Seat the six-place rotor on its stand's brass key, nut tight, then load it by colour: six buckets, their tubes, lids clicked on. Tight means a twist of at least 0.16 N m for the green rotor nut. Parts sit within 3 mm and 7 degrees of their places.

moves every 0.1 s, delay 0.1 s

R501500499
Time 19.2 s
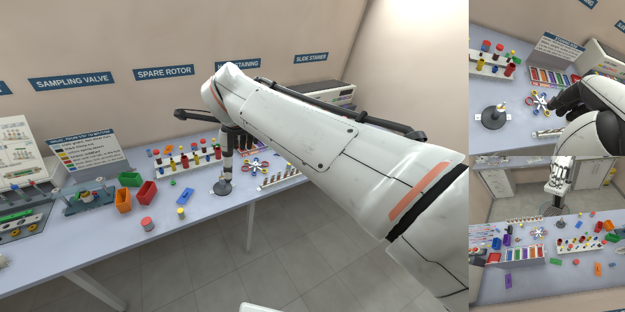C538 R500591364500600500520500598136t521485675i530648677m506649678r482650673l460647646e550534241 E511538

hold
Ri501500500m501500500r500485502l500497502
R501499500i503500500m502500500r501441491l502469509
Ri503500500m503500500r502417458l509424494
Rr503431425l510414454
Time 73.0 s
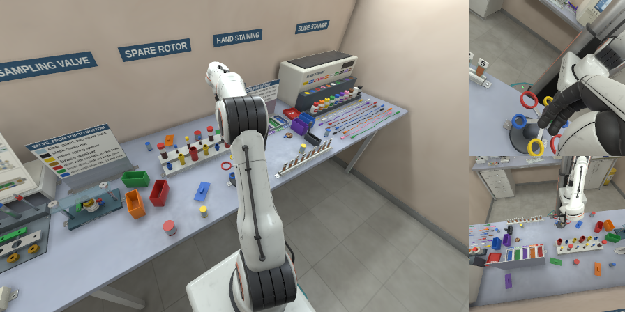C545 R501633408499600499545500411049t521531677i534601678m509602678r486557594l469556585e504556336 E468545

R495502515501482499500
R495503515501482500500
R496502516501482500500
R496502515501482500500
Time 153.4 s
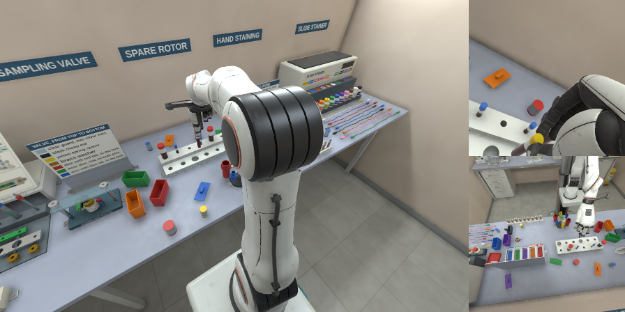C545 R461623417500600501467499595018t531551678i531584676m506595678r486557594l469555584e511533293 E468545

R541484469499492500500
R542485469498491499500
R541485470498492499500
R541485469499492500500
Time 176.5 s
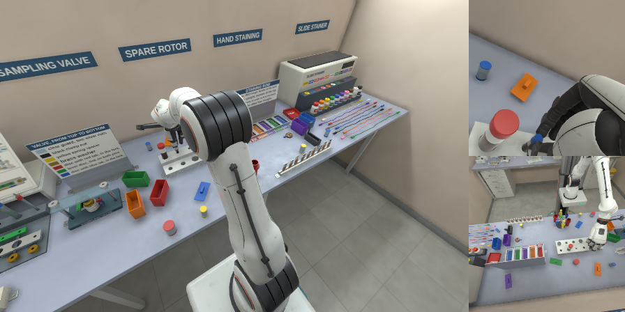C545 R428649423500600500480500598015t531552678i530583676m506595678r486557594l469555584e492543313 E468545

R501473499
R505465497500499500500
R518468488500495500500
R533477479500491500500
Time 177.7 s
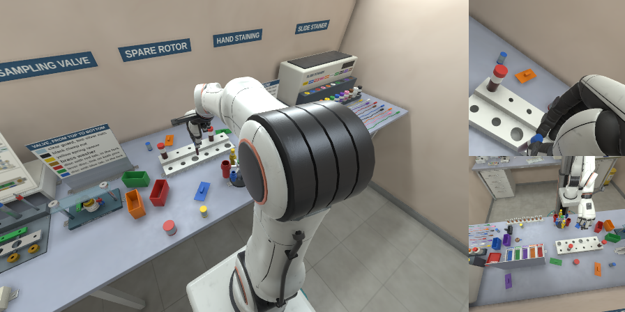C545 R463625400499600502449498586015t531552678i530583676m506595678r486557594l469555584e516531280 E468545

R543487472498489499500
R544487472498488499500
R543487472498488499500
R543488472498488500500
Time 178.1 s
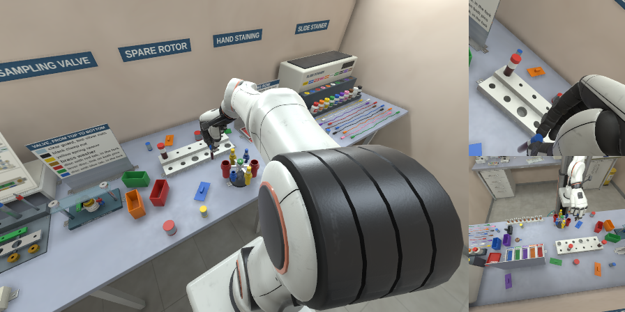C545 R481620388500600502435499576015t531552678i530583676m506595678r486557594l469555584e519532266 E468545

R540491474498489499500
R534495478498491499500
R522503485498494499500
R510510494498497499500
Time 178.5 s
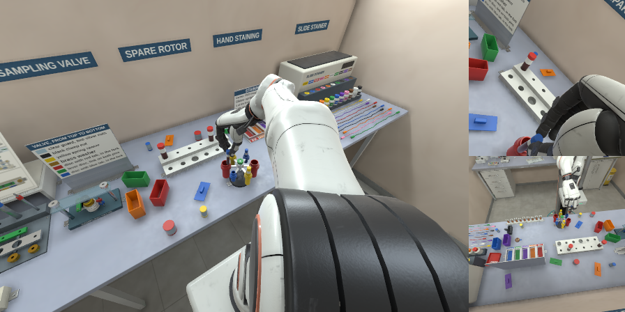C545 R498615377499600502424498565015t531552678i530583676m506595678r486557594l469555584e515533258 E468545

R503509498
hold
hold
hold
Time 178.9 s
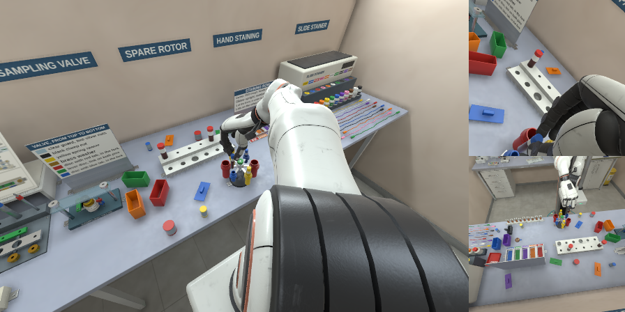C545 R501618375500600501422499562015t531552678i530583676m506595678r486557594l469555584e515533258 E468545

hold
hold
R500500501
hold
R500500500
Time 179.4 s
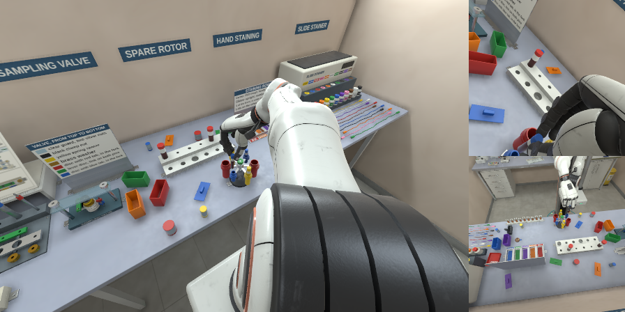C545 R500618375500600500422500563015t531552678i530583676m506595678r486557594l469555584e515533259 E468545

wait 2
R501505501499500499500
R501510501498500499500
R501513501497500499500
R502514501498500499500
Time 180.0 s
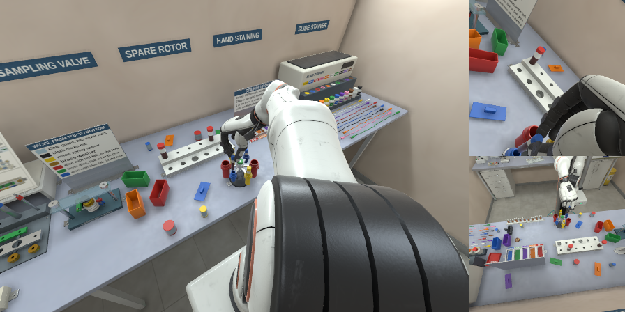C545 R501621375501600498422502563015t531552678i530583676m506595678r486557594l469555584e515532260 E468545

R501516501499500499500
R500517500
R500523499
R500526499
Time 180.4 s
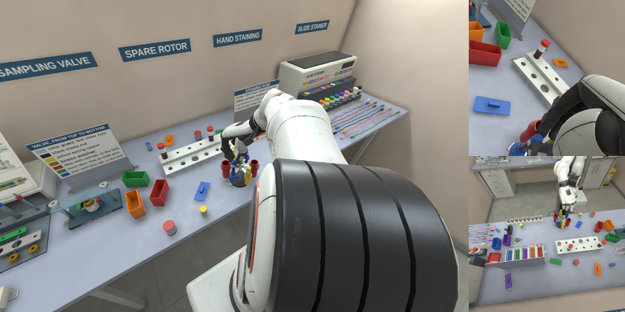C545 R501629375502600496422504562015t531552678i530583676m506595678r486557594l469555584e516532264 E468545

R500523499
R500515500
R501506500
hold
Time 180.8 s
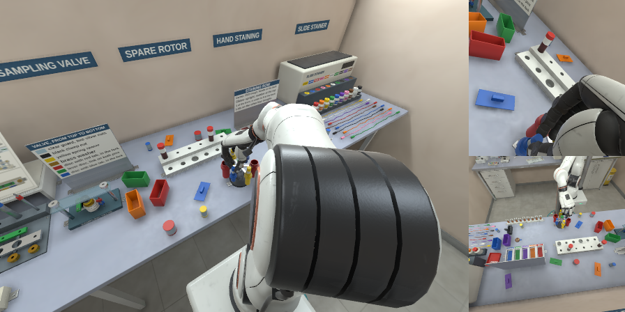C545 R501638375502600496422504562015t531552678i530583676m506595678r486557594l469555584e516531267 E468545

hold
hold
Rt506495499i499503500
Rt508497499
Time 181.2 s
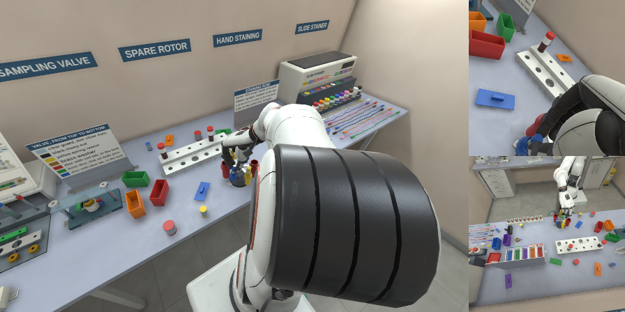C545 R501638375502600497422504562016t531552678i530583676m506595678r486557594l469555584e516531267 E468545

Rt508497499i499503500
Rt501494500i500503500
Rt495494500i500503501
Rt492495500i500500501
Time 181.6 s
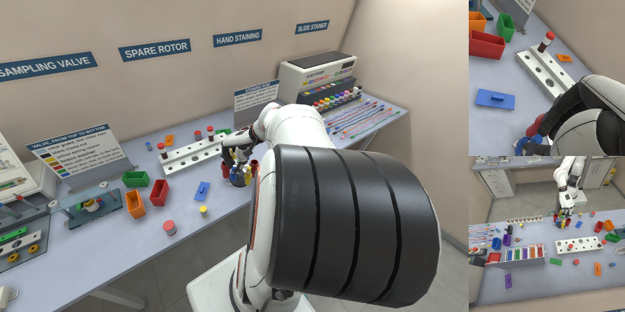C545 R501638375502600497422504562024t538546677i529587676m506595678r486557594l469555584e516531267 E468545

Ri500497500
Rt497500500i500498500
hold
Ri500500501
hold
Ri500500501
R500499499t490496500i504508501m503499500
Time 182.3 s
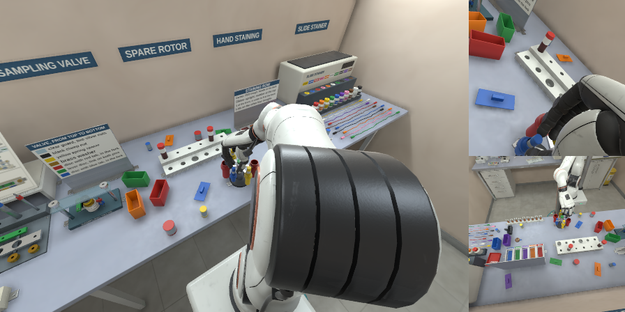C545 R501638375502600497422504562026t531543677i529586677m506595678r486557594l469555584e516531267 E468545

R500494500t490490500i504513501m503505500
R499488501t492489499i503513500m503506500
R496480507500501500500i501507500
R493476515500503500500
